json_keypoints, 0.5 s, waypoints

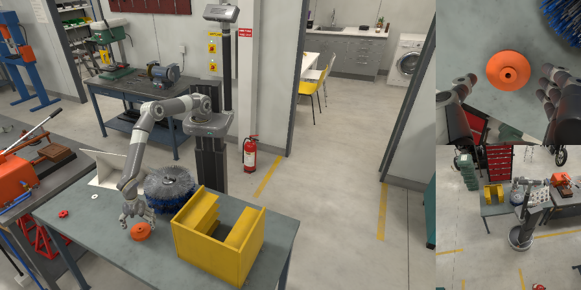R 735 -148 71, 0 -1 -100, -35 94 -1, 124, tips 0 -75 176, 30 72 178, 0 72 178, -30 73 178. Base. Camera 1552 553 1192, -80 -24 -55, -26 96 -4
{"arm": {"points": [734.3, -146.5, 190.7, 760.2, -215.2, 71.7, 709.6, -80.9, 69.7], "thumb": [0.0, -74.5, 175.6], "index": [30.3, 72.1, 178.2], "middle": [0.0, 72.4, 177.9], "ring": [-30.3, 72.5, 177.9]}, "base": [0.0, 0.0, 0.000]}

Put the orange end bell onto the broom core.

{"arm": {"points": [733.4, -147.3, 148.2, 759.2, -214.4, 28.3, 708.6, -80.2, 28.1], "thumb": [0.0, -74.5, 176.4], "index": [30.3, 72.0, 178.3], "middle": [0.0, 72.1, 177.9], "ring": [-30.3, 72.8, 177.7]}}
